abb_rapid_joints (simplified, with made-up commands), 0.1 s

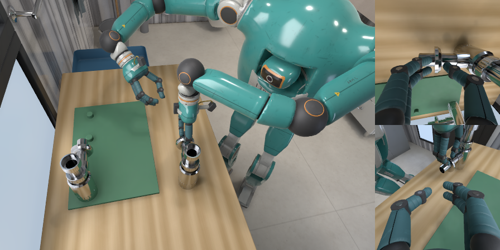R joints 8 79 7 103 -47 75 -174, 378 -324 906, 5 83 -56, 100 -5 1, 21, tips 0 -20 146, 12 19 146, -12 19 146. L joints 104 2 -68 69 -109 98 126, 432 -168 870, 11 9 -99, 75 64 14, 21, tips 0 20 146, 12 -19 146, -12 -19 147. Torso joints 433. Base. Camera 853 57 1508, -56 -30 -77, -55 83 7
T_ROB_R: MoveAbsJ [7.7,78.9,6.9,102.6,-46.8,74.9,-173.6], v10, fine, tool0;
T_ROB_R: g_MoveTo 21.5;
T_ROB_R: Set_thumb [0.0,-19.9,145.6];
T_ROB_R: Set_index [11.5,18.7,146.3];
T_ROB_R: Set_middle [-11.5,18.7,146.2];
T_ROB_L: MoveAbsJ [103.7,2.4,-67.7,69.1,-109.0,98.4,126.2], v10, fine, tool0;
T_ROB_L: g_MoveTo 21.3;
T_ROB_L: Set_thumb [0.0,19.7,145.9];
T_ROB_L: Set_index [11.5,-18.6,146.4];
T_ROB_L: Set_middle [-11.5,-18.8,146.7];
Set_torso [433.4];
Set_base [0.0,0.0,0.0];

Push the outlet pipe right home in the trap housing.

T_ROB_R: g_MoveTo 21.2;
T_ROB_R: Set_index [11.5,18.8,146.3];
T_ROB_R: Set_middle [-11.5,18.8,146.1];
T_ROB_L: MoveAbsJ [103.6,2.1,-67.7,69.1,-109.0,98.4,126.4], v30, fine, tool0;
T_ROB_L: Set_thumb [0.0,19.6,145.8];
T_ROB_L: Set_index [11.5,-18.3,146.3];
T_ROB_L: Set_middle [-11.5,-18.9,146.7];
Set_base [0.0,0.2,0.0];
